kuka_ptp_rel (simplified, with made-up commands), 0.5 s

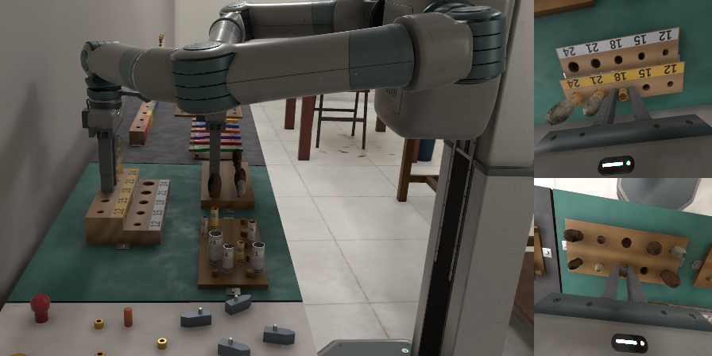R joints 83 41 -100 124 -103 81 -96, 481 -170 47, 0 0 -100, -1 100 0, 17. L joints 82 9 -88 67 -98 87 -121, 702 2 72, 0 0 -100, -1 100 0, 30. Torso joints 672. Base. Camera 489 1169 522, -10 -93 -34, -100 8 5

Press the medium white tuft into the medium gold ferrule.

R: PTP_REL {A1 4.94, A2 -2.02, A3 1.93, A4 -1.16, A5 6.03, A6 2.12, A7 -0.10}
R: GRIP(0.2)
L: PTP_REL {A1 2.55, A2 4.54, A3 1.29, A4 7.89, A5 1.82, A6 2.79, A7 3.13}
SET_torso({t1 1.2})
